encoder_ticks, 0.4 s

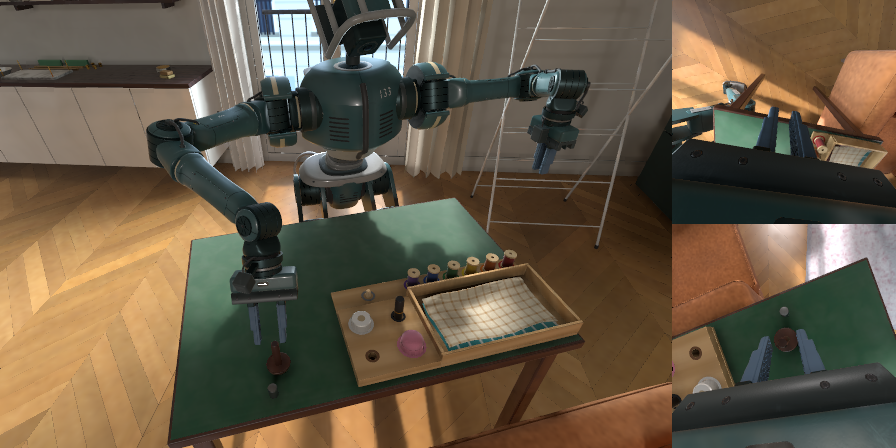R joints 102 49 -109 87 -102 63 50, 604 -310 103, 43 -7 -90, -15 -99 1, 34. L joints 110 93 -91 119 98 -106 -62, 320 424 184, 1 1 -100, 100 1 1, 16. Torso joints 287. Base. Camera 1037 -274 666, -78 16 -61, 23 97 -3
3205,2611,805,3039,890,2762,2622,34,3294,3103,1015,3407,3163,838,1346,16,287,0,0,2048

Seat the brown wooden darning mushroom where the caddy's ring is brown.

3189,2604,801,3040,875,2749,2638,34,3295,3103,1015,3407,3163,838,1346,16,287,0,0,2048
